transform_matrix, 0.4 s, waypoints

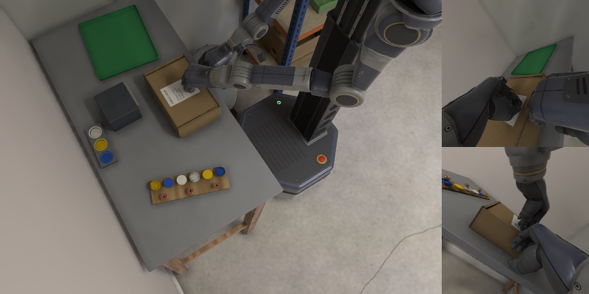R 322 -173 844, 44 1 -90, 90 3 44, 16, tips 15 31 124, 21 62 125, 4 61 125, -12 63 121, -28 65 110. L 387 -172 888, 14 -28 -95, -65 69 -31, 0, tips 15 -44 123, 22 -52 126, 4 -50 125, -12 -51 122, -27 -53 110. Base. Camera 657 458 2026, -18 -31 -93, -85 52 -1
right matrix: -0.032 0.898 0.439 0.322 0.999 0.030 0.010 -0.173 -0.004 0.439 -0.899 0.844; gripper: 0.016; thumb: 0.015 0.031 0.124; index: 0.021 0.062 0.125; middle: 0.004 0.061 0.125; ring: -0.012 0.063 0.121; little: -0.028 0.065 0.110
left matrix: -0.743 -0.654 0.143 0.387 -0.664 0.691 -0.284 -0.172 0.087 -0.306 -0.948 0.888; gripper: 0.000; thumb: 0.015 -0.044 0.123; index: 0.022 -0.052 0.126; middle: 0.004 -0.050 0.125; ring: -0.012 -0.051 0.122; little: -0.027 -0.053 0.110
base: 0.000 0.000 0.000

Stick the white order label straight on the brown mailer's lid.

right matrix: -0.033 0.899 0.438 0.323 0.999 0.032 0.011 -0.172 -0.004 0.438 -0.899 0.844; gripper: 0.019; thumb: 0.015 0.029 0.124; index: 0.021 0.065 0.125; middle: 0.004 0.067 0.126; ring: -0.012 0.065 0.121; little: -0.028 0.067 0.110
left matrix: -0.746 -0.651 0.141 0.379 -0.660 0.692 -0.292 -0.171 0.093 -0.311 -0.946 0.887; gripper: 0.001; thumb: 0.017 -0.055 0.119; index: 0.020 -0.042 0.123; middle: 0.005 -0.046 0.124; little: -0.028 -0.054 0.110
